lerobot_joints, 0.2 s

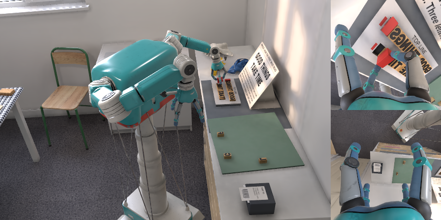R joints 101 53 -63 90 -70 108 153, 446 -182 489, -1 0 -100, 0 100 0, 126, tips 0 -73 123, 72 0 123, 0 72 123, -72 0 123. L joints -56 54 34 88 -100 59 -4, 46 720 76, 18 6 -98, 78 60 18, 35, tips 0 23 123, 90 0 113, 0 -25 124, -90 0 113. Torso joints 597. Base. Camera 1110 -1042 1288, -55 60 -58, 77 63 -8
{"right_j1.pos": 100.6, "right_j2.pos": 53.3, "right_j3.pos": -62.7, "right_j4.pos": 90.3, "right_j5.pos": -70.2, "right_j6.pos": 108.0, "right_j7.pos": 153.4, "right_grip.pos": 100, "right_thumb_x.pos": 0.0, "right_thumb_y.pos": -72.6, "right_thumb_z.pos": 123.2, "right_index_x.pos": 72.4, "right_index_y.pos": 0.0, "right_index_z.pos": 123.3, "right_middle_x.pos": 0.0, "right_middle_y.pos": 72.4, "right_middle_z.pos": 123.3, "right_ring_x.pos": -72.4, "right_ring_y.pos": 0.0, "right_ring_z.pos": 123.3, "left_j1.pos": -55.8, "left_j2.pos": 54.0, "left_j3.pos": 33.8, "left_j4.pos": 88.4, "left_j5.pos": -100.3, "left_j6.pos": 59.2, "left_j7.pos": -4.3, "left_grip.pos": 28, "left_thumb_x.pos": 0.0, "left_thumb_y.pos": 23.3, "left_thumb_z.pos": 123.2, "left_index_x.pos": 90.4, "left_index_y.pos": 0.0, "left_index_z.pos": 113.4, "left_middle_x.pos": 0.0, "left_middle_y.pos": -24.9, "left_middle_z.pos": 123.7, "left_ring_x.pos": -89.9, "left_ring_y.pos": 0.0, "left_ring_z.pos": 113.3, "t1.pos": 596.5, "forward.pos": 0.0, "left.pos": 0.0, "turn_left.pos": 0.0}

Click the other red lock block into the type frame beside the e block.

{"right_j1.pos": 100.6, "right_j2.pos": 53.3, "right_j3.pos": -62.7, "right_j4.pos": 90.3, "right_j5.pos": -70.3, "right_j6.pos": 108.0, "right_j7.pos": 153.4, "right_grip.pos": 100, "right_thumb_x.pos": 0.0, "right_thumb_y.pos": -72.5, "right_thumb_z.pos": 123.2, "right_index_x.pos": 72.3, "right_index_y.pos": 0.0, "right_index_z.pos": 123.3, "right_middle_x.pos": 0.0, "right_middle_y.pos": 72.3, "right_middle_z.pos": 123.3, "right_ring_x.pos": -72.3, "right_ring_y.pos": 0.0, "right_ring_z.pos": 123.3, "left_j1.pos": -55.2, "left_j2.pos": 53.6, "left_j3.pos": 33.8, "left_j4.pos": 85.5, "left_j5.pos": -99.5, "left_j6.pos": 58.7, "left_j7.pos": -6.9, "left_grip.pos": 16, "left_thumb_x.pos": 0.0, "left_thumb_y.pos": 20.9, "left_thumb_z.pos": 122.5, "left_index_x.pos": 90.3, "left_index_y.pos": 0.0, "left_index_z.pos": 113.5, "left_middle_x.pos": 0.0, "left_middle_y.pos": -20.5, "left_middle_z.pos": 122.4, "left_ring_x.pos": -90.3, "left_ring_y.pos": 0.0, "left_ring_z.pos": 113.0, "t1.pos": 596.5, "forward.pos": 0.0, "left.pos": 0.2, "turn_left.pos": 0.0}
